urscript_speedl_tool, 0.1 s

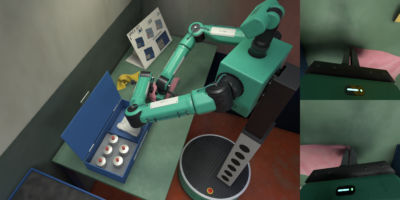R 72 1272 993, 0 100 8, -37 7 -93, 4. L -26 1272 1036, 4 100 5, 36 -6 93, 4. Base. Camera 2135, -1 78 62, 100 1 0

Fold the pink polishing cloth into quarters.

speedl(in_tool([-0.001, -0.008, -0.010, 0.00, 0.00, 0.00]), a=5) # right
rq_move(245) # right
speedl(in_tool([-0.002, 0.006, -0.010, 0.00, 0.00, 0.00]), a=5) # left
rq_move(241) # left
set_base([0.000, 0.000, 0.00])
